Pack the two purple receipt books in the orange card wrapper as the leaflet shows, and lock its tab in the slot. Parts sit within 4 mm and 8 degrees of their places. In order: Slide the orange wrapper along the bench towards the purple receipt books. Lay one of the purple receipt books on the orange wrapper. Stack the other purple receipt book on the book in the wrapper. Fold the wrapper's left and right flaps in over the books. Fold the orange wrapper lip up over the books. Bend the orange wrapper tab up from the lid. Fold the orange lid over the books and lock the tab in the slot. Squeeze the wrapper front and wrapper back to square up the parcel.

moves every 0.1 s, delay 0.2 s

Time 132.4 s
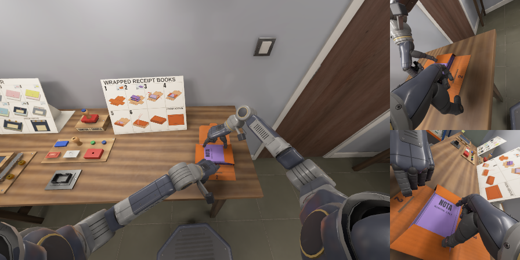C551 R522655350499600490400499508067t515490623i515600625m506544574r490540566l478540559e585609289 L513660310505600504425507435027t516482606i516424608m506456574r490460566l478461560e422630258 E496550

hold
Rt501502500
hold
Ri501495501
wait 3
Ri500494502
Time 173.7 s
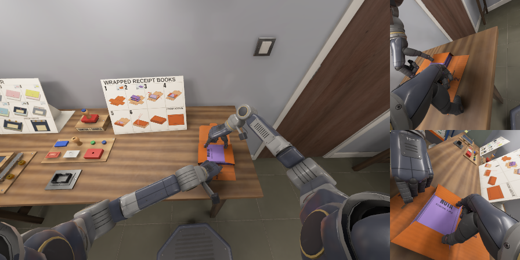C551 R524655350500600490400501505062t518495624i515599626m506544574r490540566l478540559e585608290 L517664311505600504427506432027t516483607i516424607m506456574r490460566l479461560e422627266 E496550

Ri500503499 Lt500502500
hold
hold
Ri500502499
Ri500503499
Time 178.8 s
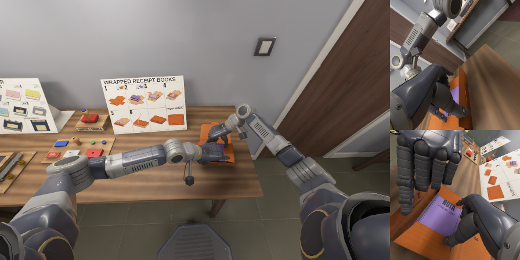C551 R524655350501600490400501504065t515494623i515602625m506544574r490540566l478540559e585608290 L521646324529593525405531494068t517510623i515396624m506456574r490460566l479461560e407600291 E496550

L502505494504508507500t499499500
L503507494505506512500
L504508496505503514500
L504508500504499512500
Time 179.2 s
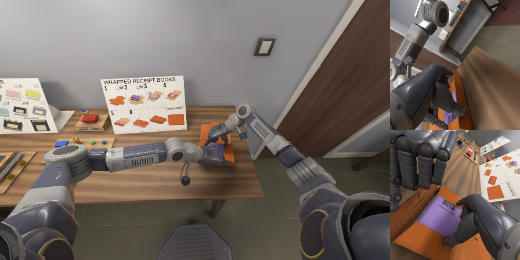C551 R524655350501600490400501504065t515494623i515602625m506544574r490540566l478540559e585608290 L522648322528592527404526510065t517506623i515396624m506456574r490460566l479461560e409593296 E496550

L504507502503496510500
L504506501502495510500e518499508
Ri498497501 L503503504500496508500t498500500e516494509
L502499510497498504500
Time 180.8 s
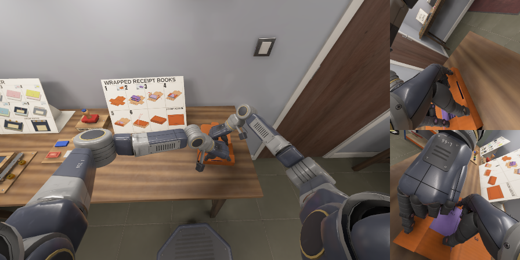C550 R524655351501600490400501504064t515494623i514601625m506544574r490540566l478540559e585608291 L524654331500598521400499507069t519510623i515394624m506456574r490460566l479461560e425589306 E496550

hold
Ri501502499
Ri501503499 Lt493496500i501499499
hold
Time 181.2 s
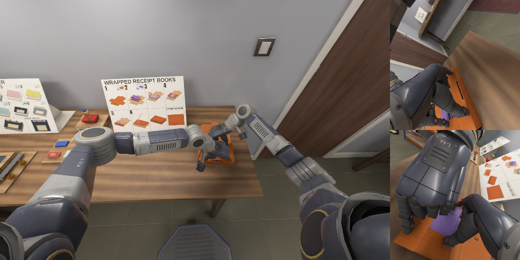C550 R524655351501600490400501504063t515494623i515600625m506544574r490540566l478540559e585608291 L524654331499598521400498506070t518510623i514394623m506456574r490460566l479461560e426587307 E496550

Ri501504498
Ri501505498 Li501499500
Ri501505498 Lt492496501
Ri501506497 Li502498500
Li502499500
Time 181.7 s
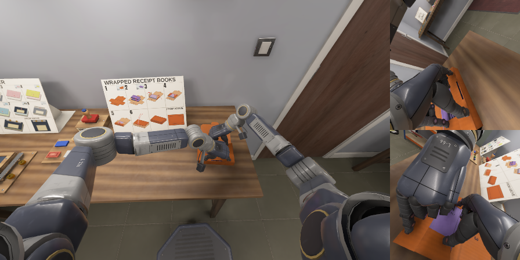C550 R524655351501600490400501504064t515494623i515601625m506544574r490540566l478540559e585608291 L525654331499598521400498506070t518510622i514394624m506456574r490460566l479461560e426587307 E496550

Ri501506497 Lt492495500
Ri501506497
hold
Ri500505497 Lt491496500
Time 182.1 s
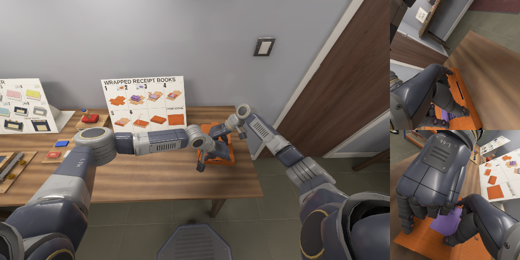C550 R524655351501600490400502504064t515494623i515603624m506544574r490540566l478540559e584608291 L525654331500598521400498506070t517511623i515394624m506456574r490460566l479461560e425588307 E496550

Li502500500
Lt490496500i502501500
hold
Lt490495500i502501501
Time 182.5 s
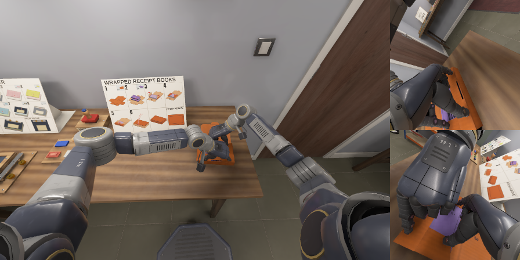C550 R524655351501600490400502504065t515494623i515605624m506544574r490540566l478540559e585608291 L524654331499598521400498506070t517510622i515393623m506456574r490460566l479461560e426587307 E496550

hold
Lt489495500i502502501
hold
Ri500504498
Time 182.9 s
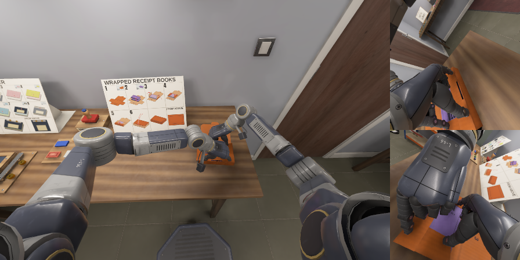C550 R524655351501600490400502504065t515494623i515605624m506544574r490540566l478540559e585608291 L524654331500598520400498506070t517510622i515393623m506456574r490460566l479461560e425588307 E496550

Ri500504498
Ri500504498 Lt499497501i501504502
Ri500504498 Lt501497501i500505502
Ri500504498 Lt502497501i500505502
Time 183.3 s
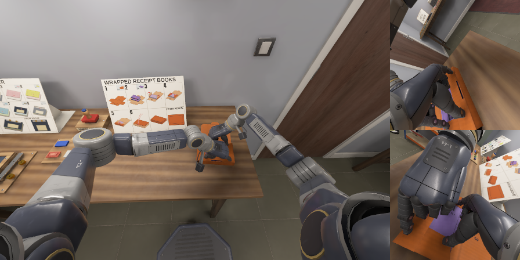C550 R524655351501600490400502504066t515494623i515605624m506544574r490540566l478540559e585608291 L524654331501598521400500507070t508509622i516392623m506456574r490460566l479461560e425588306 E496550

Rt504501501i500504498 L497510500503501500500t504497501
Ri500504498 L497511499508501500500t505497501i500505501
Ri500504498 L497511498511501500500t506497501
Ri500504498 L497511497512500500500t507498502i500506502
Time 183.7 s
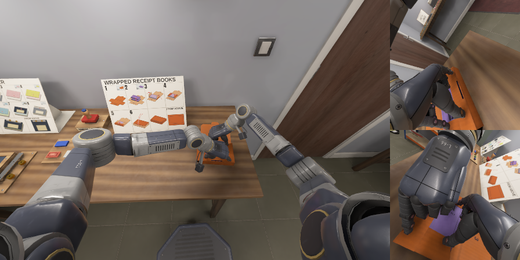C551 R524655351501600490400502504066t515494623i515605624m506544574r490540566l478540559e585608291 L524654331502597523400500507069t508509622i516393623m506456574r490460566l479461560e424588306 E496550

Ri500504498 L497512497512500500500t508498501
Ri500504498 L498512497512500500500t509498501
L497511498512500500500t510498501i501507502
L497511498512500500500t511498501
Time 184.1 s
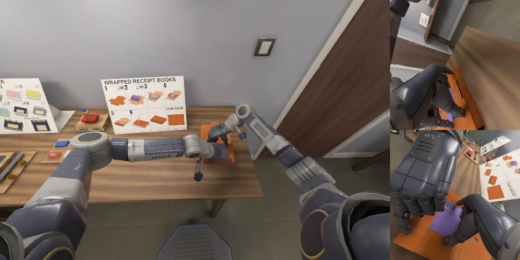C551 R524655351501600490400502504066t515493623i515605624m506544574r490540566l478540559e585608291 L524654331504592540400500509069t509509623i515393623m506456574r490460566l479461560e422591304 E496550

Rt504502500 L497511498512499500500t512498501i502508502
L497511498512499500500t513498501
L498511498512499500500t514499501i503510503
Ri500503498 L498511498512499500500t515499501i504512504
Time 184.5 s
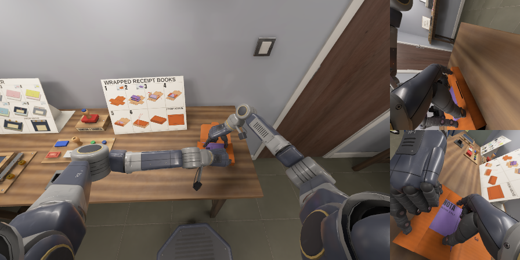C551 R524655351501600490400502504066t515494623i515605624m506544574r490540566l478540559e585608291 L524655330506582557400500510070t510509622i514392622m506456574r490460566l479461560e420600298 E496550

Ri500503498 L497511498512499499500t516498501i504514504
Ri500503498 L497511498512499499500t516498501i504515505
L497510499508498500500i505515505
Ri500503498 L497510499i505514504
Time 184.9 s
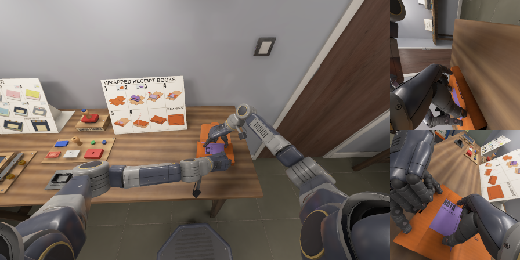C551 R524655351501600490400502504066t515494623i515605624m506544574r490540566l478540559e585608291 L524655330508570571401500511070t511510622i513394623m506456574r490460566l479461560e418610289 E496550

Ri500503498 L497509500t515499501i506513504
Ri500503498 Lt515499500
Ri500503498 Li507512503
Ri500503498 Lt514499500
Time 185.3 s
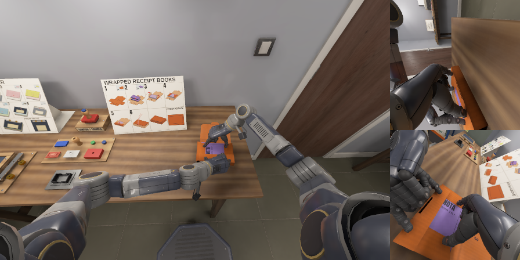C551 R524655351501600490400502504066t515494623i515605624m506544574r490540566l478540559e584608291 L524655330509563577401500511068t512510623i513397624m506456574r490460566l479461560e418614284 E496550

Ri500503498
Ri500502498 Lt512499501i507512504
hold
Lt508498500
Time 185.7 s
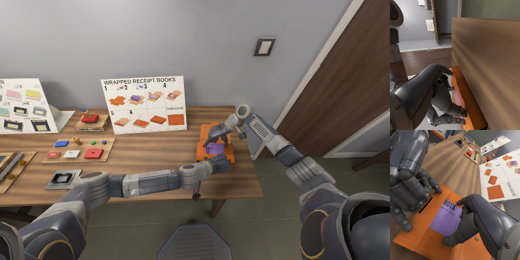C551 R524655351501600490400502504066t515494623i515605624m506544574r490540566l478540559e584608291 L524655330509563577401501511069t512510623i514396624m506456574r490460566l479461560e418614284 E496550

Lt509499500i508512503
Lt507499500
L497509500499499502500
Lt505498500
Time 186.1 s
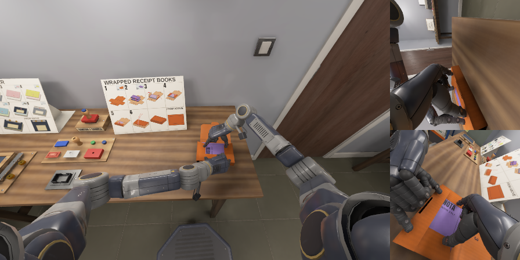C551 R524655351501600490400502504066t515493623i515605624m506544574r490540566l478540559e585608291 L524655330509563577401501510068t511510622i514396624m506456574r490460566l479461560e418615284 E496550

Lt507498501i508513504
Lt506498501i509513504
Lt507498501
Lt506498501
Ri499503498 Lt508499500
Lt509499500
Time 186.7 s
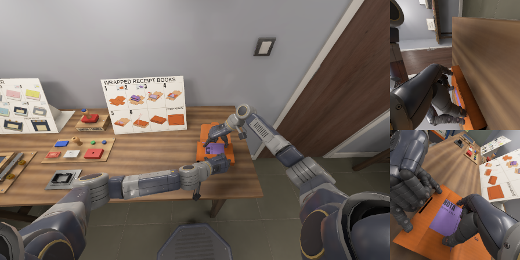C551 R524655351501600490400502504066t515493623i515605624m506544574r490540566l478540559e585608291 L524655330509563577401502510068t511510622i514396624m506456574r490460566l479461560e418615283 E496550

Lt507499500
Ri500503498 Li509513504
Lt507498501
Lt506498501
Lt508498501
Lt508497501
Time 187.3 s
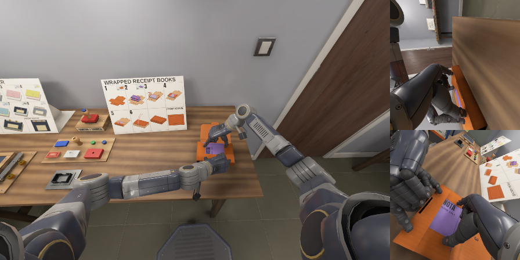C551 R524655351501600490400502504066t515493623i515605624m506544574r490540566l478540559e585608291 L524655330509563577400502510068t511510622i515396624m506456574r490460566l479461560e418615283 E496550

hold
hold
hold
Ri500503498
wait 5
Li509513504
hold
hold
Li509513503
hold
Ri501503498 Li509512503
Li509513504
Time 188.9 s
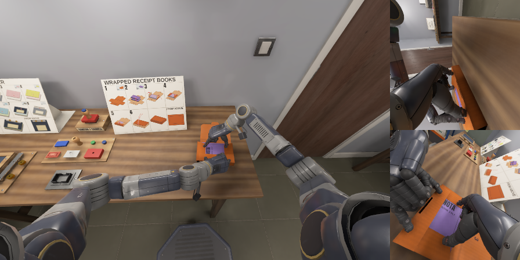C551 R524655351501600490400502504066t515493623i515605624m506544574r490540566l478540559e585608291 L524655330508563577400502509068t512509622i515396624m506456574r490460566l479461560e418615283 E496550

hold
Ri500503498
hold
hold
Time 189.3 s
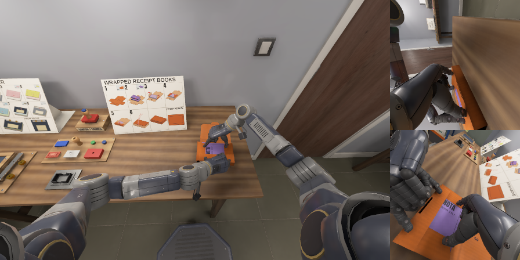C551 R524655351501600490400502504066t515493623i515605624m506544574r490540566l478540559e585608291 L524655330509563577400502509068t512509622i515396624m506456574r490460566l479461560e418615283 E496550

R499496497499502500500 L498510499
R496488497499503497500
R487485498500502492500t500499501i500504498 L498510498
R477488497499500488500t497497501i500501500
R471492495498499485500i500499500e483480527
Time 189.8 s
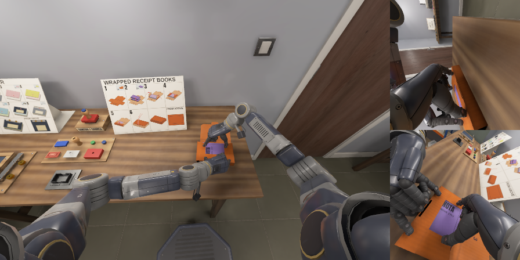C551 R523652350505599490400506507064t519495623i515604624m506544574r490540566l478540559e585607291 L524655330509563577400502510068t512510622i515396624m506456574r490460566l479461560e417615283 E496550

R471495495499499484500e479479528 L498510497
R477504496499499487500t499500500i500498501
R486513496499499491500 L498510497
R499512497500499495500 L498510497
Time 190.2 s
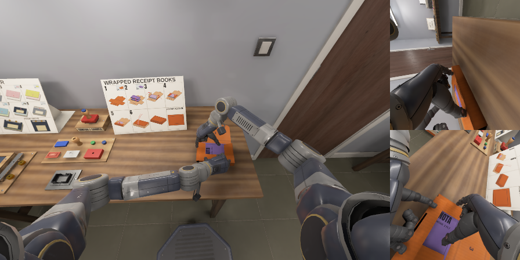C551 R512649348527595488404528505067t516492624i515603624m506544574r490540566l478540559e579599301 L524655330509563577400502509068t511509622i515396624m506456574r490460566l479461560e418615282 E496550

R507506498 Lt508498501
R511501499
R510500499
R508500499
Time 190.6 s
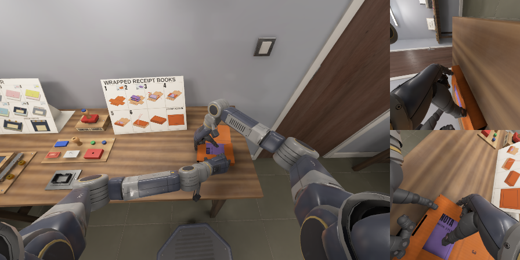C551 R512653347533593488406534504067t515492624i515603625m506544574r490540566l478540559e575599303 L524655329509563577400502509068t511509622i515396624m506456574r490460566l479461560e418616282 E496550

R506500499
R504500499
Ri500497501
hold
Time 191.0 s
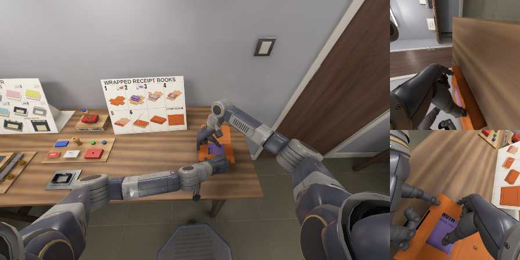C551 R515653347533594488406534504068t515492624i515605624m506544574r490540566l478540559e577599302 L524655329509563577400502510068t511509623i515396624m506456574r490460566l479461560e418616282 E496550

R501500500i500495502
Ri500494502 Lt508499500
Ri500494502
Ri500496501
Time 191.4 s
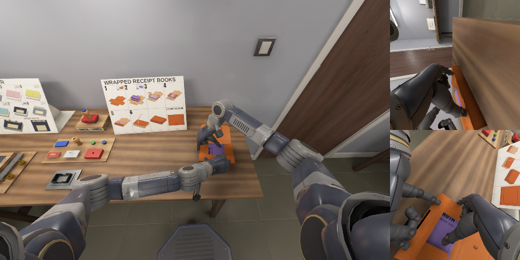C551 R515653347533594488406534504067t515492624i515604624m506544574r490540566l478540559e577600302 L524655329509563577400502510068t511509623i515396624m506456574r490460566l479461560e418616282 E496550

Lt508498501
hold
hold
hold
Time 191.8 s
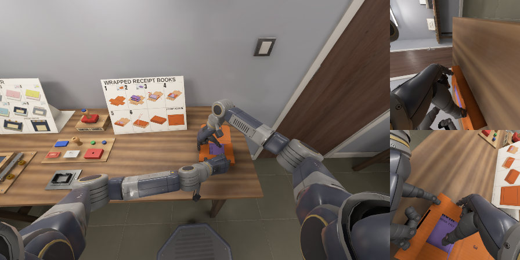C551 R515653347533594488406534504066t515492624i515602625m506544574r490540566l478540559e577600302 L524655329509563577401502510068t511510622i515396624m506456574r490460566l479461560e417615282 E496550

hold
hold
hold
hold
Li508513503
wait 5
Ri501496501
Ri501495501
Ri501494501
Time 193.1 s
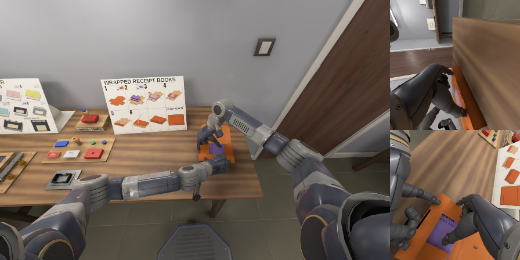C551 R515653347533594488406534504066t515492624i515602625m506544574r490540566l478540559e577600302 L524655329509563577401502510068t511510623i515396624m506456574r490460566l479461560e418615282 E496550

hold
Ri500493502
Ri500492502
Ri500490502
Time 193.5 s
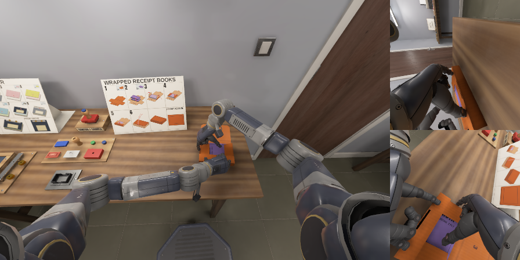C551 R515653347533594488406534504066t515492624i516601625m506544574r490540566l478540559e577600302 L524655329509563577401502510068t511509623i515396624m506456574r490460566l479461560e418615282 E496550

Ri500490502
Ri500490502
Ri500490502
Ri500489502
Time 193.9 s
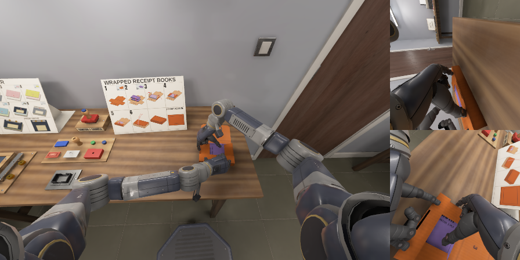C551 R515653347533594488406534504065t515492624i515599626m506544574r490540566l478540559e577599302 L524655329509563577401502510068t511509623i515396624m506456574r490460566l479461560e418615282 E496550

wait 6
Lt509498501
hold
hold
hold
hold
Lt509499500
hold
hold
R495500500t500506500i500496501 Lt508499501
R488499502500500500500t500512500i500499500 Lt508499501
R489497503500501502500t500511498i500503499
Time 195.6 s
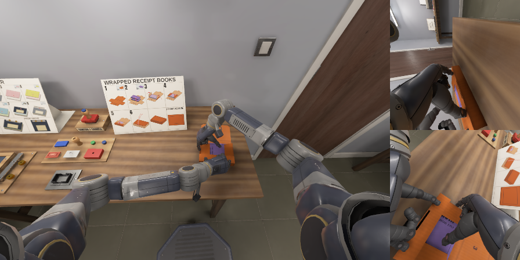C551 R514653347533594488406534504064t515492624i515597626m506544574r490540566l478540559e577600302 L524655329509563577401502510068t511510622i515396624m506456574r490460566l479461560e418615282 E496550

R493493505500503504500t500510494 Lt507498500
R498486511501506506500t500510487
R502481517501509509500t500511484
R505486520502511509500t500507491i500499500
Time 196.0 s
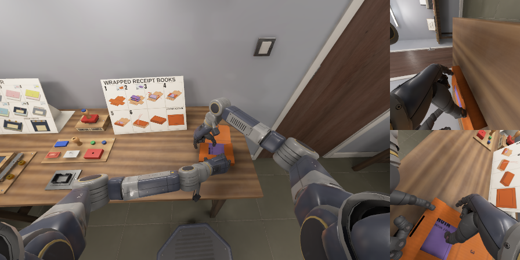C551 R510651349529595487405530507050t516506621i515598625m506544574r490540566l478540559e575599303 L524655329509563577401502510068t511510622i515397624m506456574r490460566l479461560e417615282 E496550

R508494522502512508500t499502501i500491501m500500499r500500499l501500499e507499497
R512500524502513507500t500499501i500497500m500500501r500500501l501500500
R517502526503515506500t501502496i500491496m500500501r500500501
R520504527503517505500i500491489m500500501r500500501
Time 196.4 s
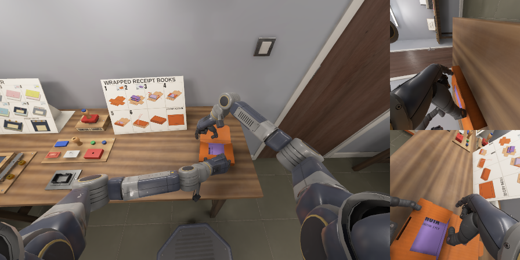C551 R512646358514598486404517524039t515515612i515594626m506544574r490540566l479540559e577599302 L524655329509563577401502510068t511510622i515396624m506456574r490460566l479461560e417615282 E496550

R521504528503517504500i500487484
R519504528503517503500t500500499i501491487m500500499
R517505528502517502500t500503499i500499501r500500499
R515505527501517502500t499500500i500500499 Lt508499501
